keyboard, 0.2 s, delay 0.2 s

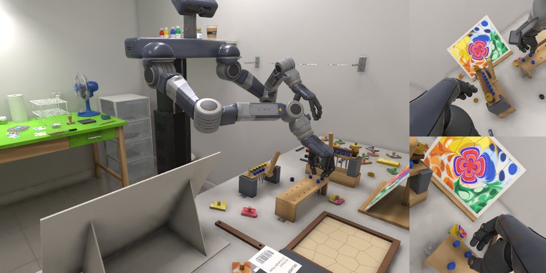R 403 402 865, 0 100 0, 80 0 -60, 14, tips 15 32 125, 24 61 125, 7 62 126, -10 40 66, -21 39 59. L 430 260 1145, 0 100 0, -71 0 70, 96, tips 15 12 123, 21 -106 124, 4 -106 125, -13 -107 122, -28 -104 102. Base. Camera 509, 0 29 96, 100 1 0

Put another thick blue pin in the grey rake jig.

R> f4 s1 x1
